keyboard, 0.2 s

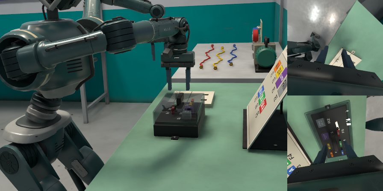R 103 341 1314, 0 100 0, -97 0 25, 52. L 56 317 1769, 0 100 0, 100 0 9, 44. Base. Camera 486, -2 27 96, 100 6 0

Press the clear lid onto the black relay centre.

R> a20 r27 s18
